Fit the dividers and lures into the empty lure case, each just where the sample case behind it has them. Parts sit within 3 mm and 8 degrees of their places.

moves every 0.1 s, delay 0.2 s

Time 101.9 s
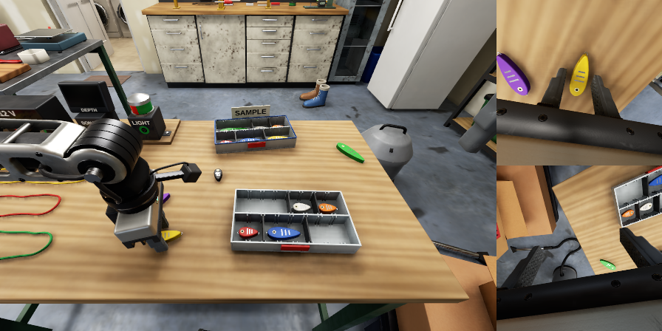C544 R582535295500600500402500518110e629507247 L463593299500600500524500403037e392530288 E506545

hold
L500500500500500500482
hold
hold
hold
hold
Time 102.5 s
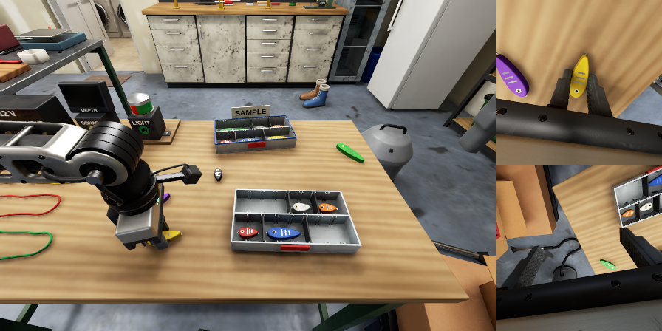C544 R582535295500600500402500518110e629507247 L463593299500600500524500403023e392530288 E506545

L500500500500500500494
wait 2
L500494500
L500487500
L500478500
Re500500500 L503471500e501484501
L515467500500501500500
L531468500500503500500
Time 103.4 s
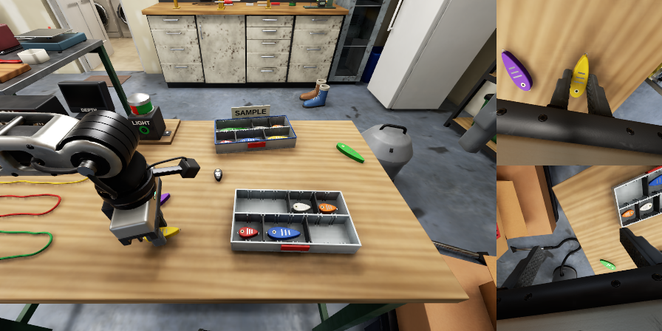C544 R582535295500600500402500518110e629507247 L463586299500600500524500403023e392526288 E506545

L545478501499505500500
L554490501499505500500
L558498501500505500500
L559500500500506499500e560495530
L559500500500506499500e561493522
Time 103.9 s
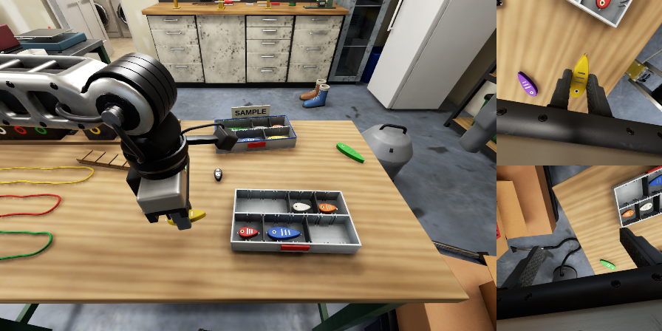C544 R582535295500600500402500518110e629506247 L484575299499600499518500402023e416520307 E506545

L559501501500506499500e561496516
L559501501501506499500
L559500501501506499500
L558501501500506499500
L557502501500506499500
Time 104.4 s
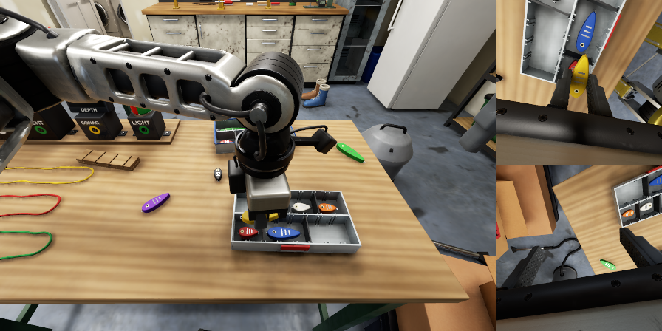C544 R582535295500600500402500518110e629506247 L516575299500600500507500400023e449518315 E506545

L549508501500505499500
L539513501501504500500
L524516502
L511514502
L503509502500500499500
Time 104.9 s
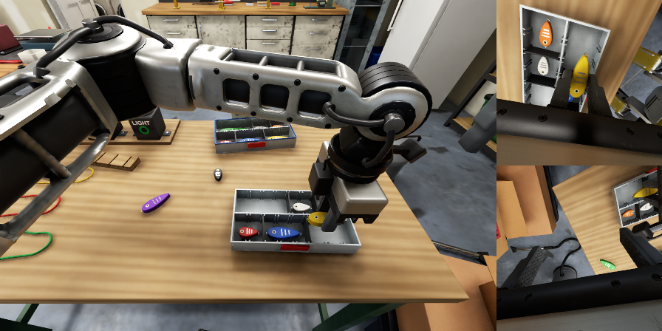C544 R582535295500600500402500518110e629506247 L541579299499600500498500400023e471521312 E506545

hold
hold
hold
L499503499
L499507499500501500500
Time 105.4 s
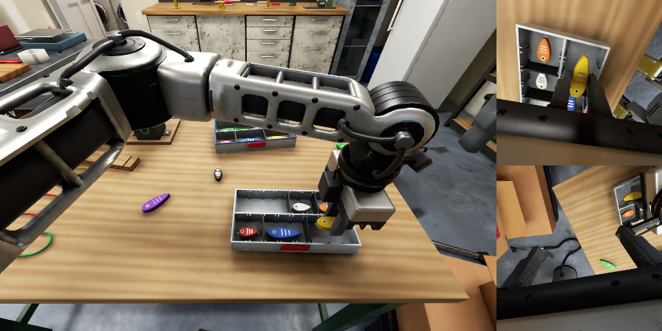C544 R582535295500600500402500518110e629506247 L543582300500600500498500400023e472523312 E506545

L499512500
L500515500
L500517500
L500516500
L500513500
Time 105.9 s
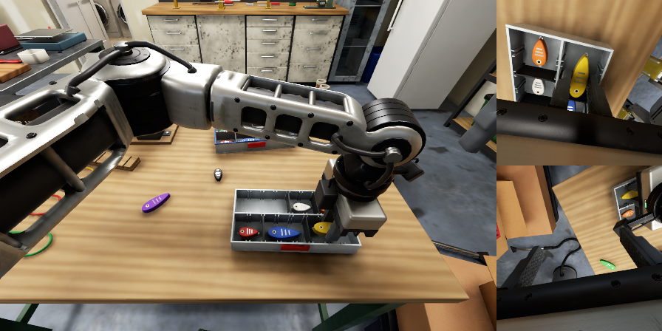C544 R582535295500600500402500518110e629507247 L543588300500600500497500400023e472526312 E506545

L500509499
L500505500
hold
hold
L500501500500500500510
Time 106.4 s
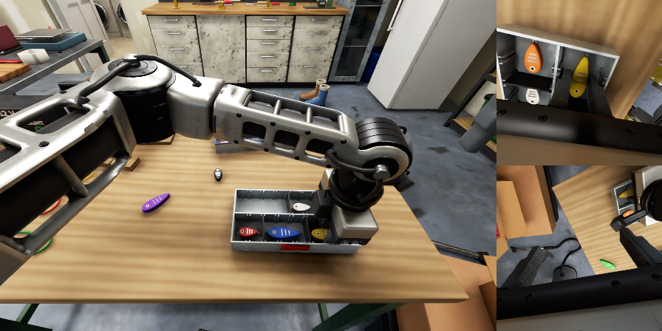C544 R582535295500600500402500518110e629507247 L543592300500600500497500400023e472528312 E506545

L500501500500500500504
R500501503500503500460
R499504508500508500460
R498508516499515500460 L500497500
R498513525499524500470 L500489500
R497517534500533500500 L500479501
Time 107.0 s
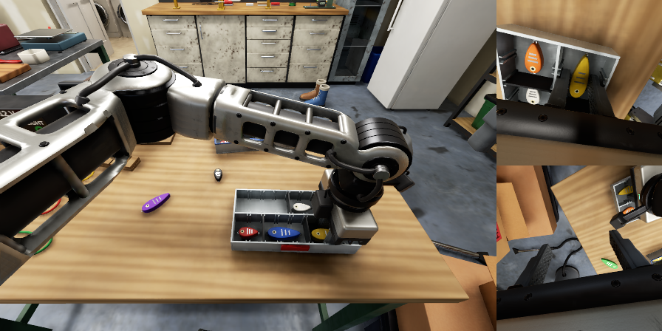C544 R581536297500600500403500526064e628506250 L543592300500600500497500400027e472528312 E506545

R496520540501540500500e489493522 L500471501
R495523544501544500500e486493526 L493468500
R495523545501545500500e484494528 L481469501
R495524546500545500500 L467474504
R495523546500545500500 L455480505
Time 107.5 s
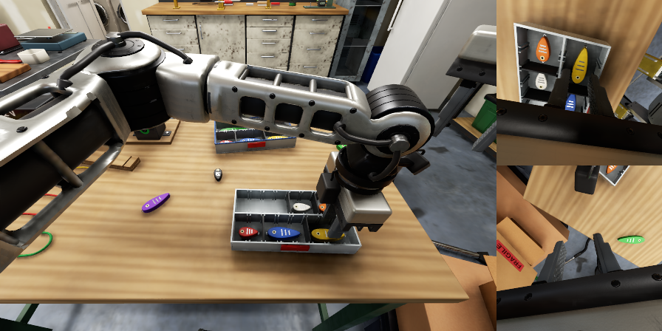C544 R579546317500600499441501581040e622503263 L540579300500600500497500400027e468520313 E506545

R495523546501545500500 L448484506
R495523546501546500500 L445486505
R495523546501546500500e473503531 L445487505
R495524546501545500500e470505531 L445487506
R495525545501544500500 L446487506
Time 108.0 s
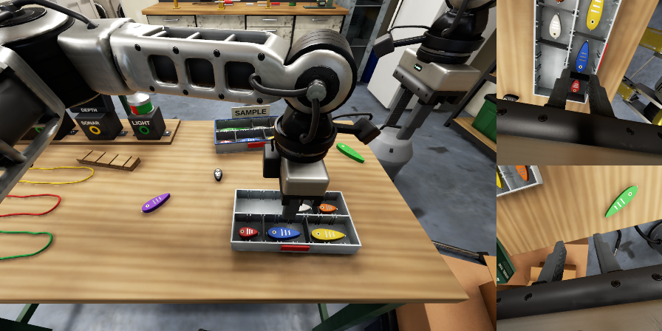C544 R577559341500600499521501598040e609504280 L515569302501600500497500400027e441516314 E506545

R496529543501542500500 L445487505
R497532535500535500500 L445487505
R497534524501525500500 L445487506
R498529514501514500500 L446487506
R500522507501506500500 L446487505
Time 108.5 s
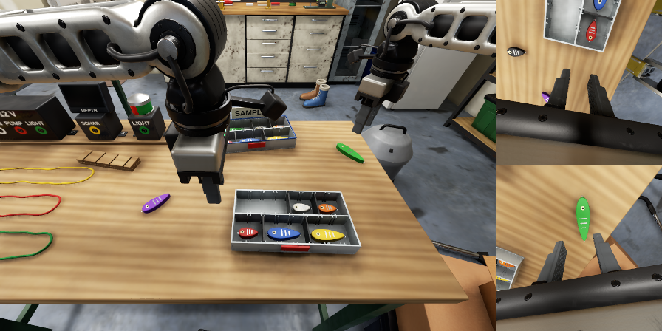C544 R575574362500600499580501559040e594514294 L486562305501600500497500400027e411516303 E506545

R500513502 L446487505
L446487506e462503460
R500501500500500500500 L449487505
L454489504
L464492504
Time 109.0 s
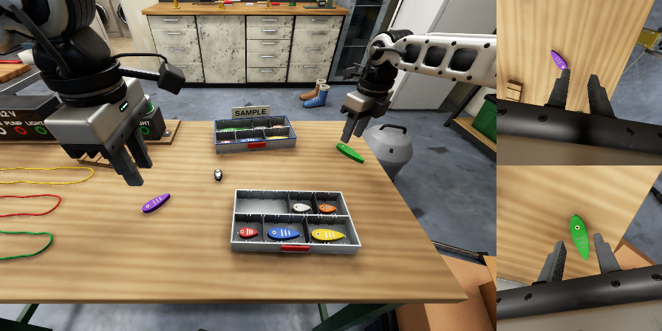C544 R575582365500600500585500552040e592517296 L457555308501600500497500400027e389519283 E506545

L476494503
L487496502
L495499501
hold
hold
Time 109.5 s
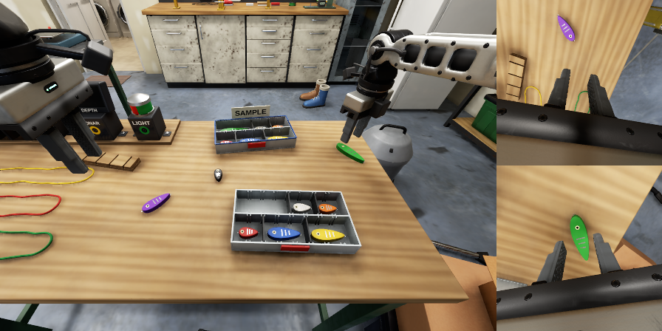C544 R574583365500600500585500552040e592517296 L443552309501600500497500400027e384521275 E506545

L500500500
R500502500
R500507499
R500513498500499500500
R501517499500498500500
R501518499
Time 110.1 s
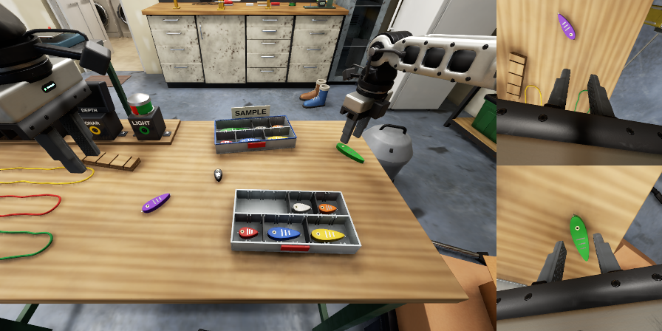C544 R574584365500600500585500552040e592519296 L443552309500600500497500400027e384521275 E506545

R500516499
R500512500
R500508500
R500505500
hold
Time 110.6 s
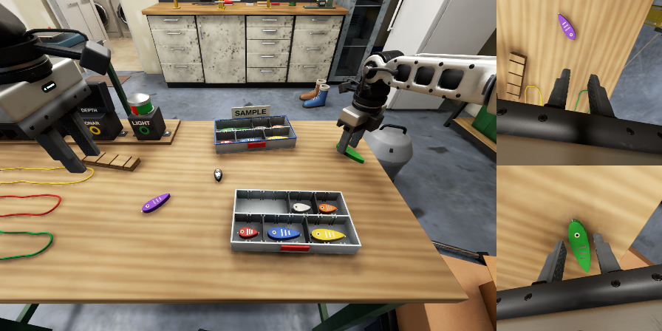C544 R575592364500600500585500553040e592522296 L443552309500600500497500400027e384521275 E506545

hold
R500500500500500500477
hold
hold
hold
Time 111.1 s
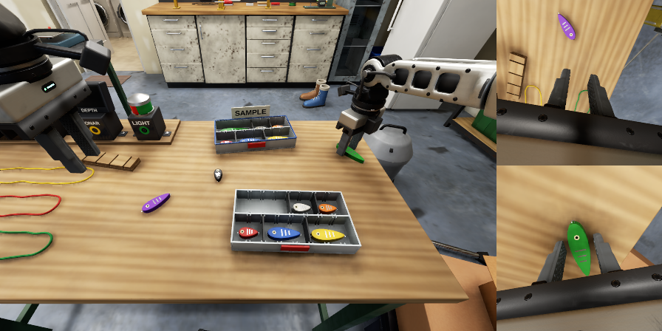C544 R575593364500600500584500554026e592523296 L443552309500600500497500400027e384521275 E506545

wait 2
R499495501
R499489501
R500480500
R499474498500499500500
R492468494500496500500
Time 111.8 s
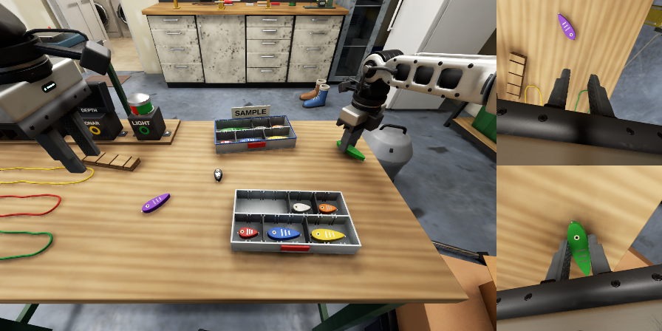C544 R574589364500600500584500554026e593520296 L443552309500600500497500400027e384521275 E506545

R482467487500492500500
R470475478500488500500e506477492
R462487471500484500500e505480492
R457496468500482500500
R456499468499482500500
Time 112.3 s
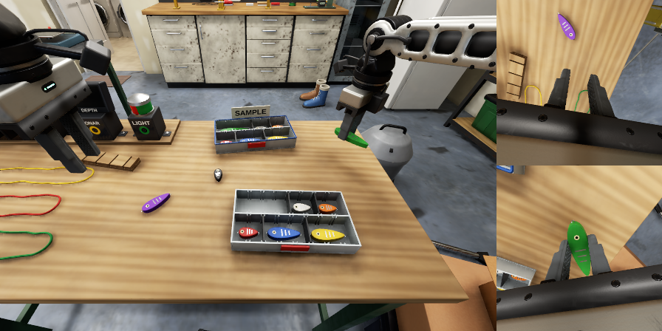C544 R563575356500600500574500568026e596509292 L443552309500600500497500400027e384521275 E506545

R456500468499481500500
R456500468500481500500
R456500468500482501500
R456500468499482501500
R457500468499481500500
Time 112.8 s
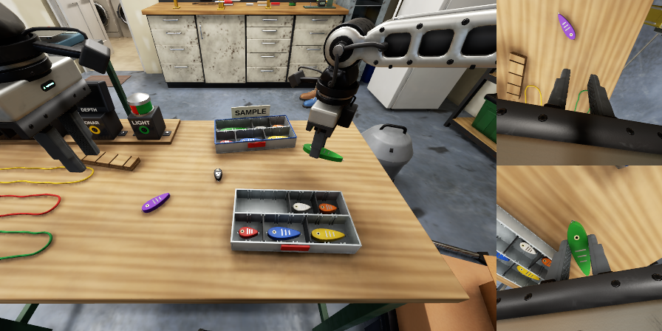C544 R539575338500600500547499588026e593505292 L443552309500600500497500400027e384521275 E506545

R457500468500481500500
R457501468500482501500e477493507
R458503470500483501500
R465508474500485500500
R473514480500488500500
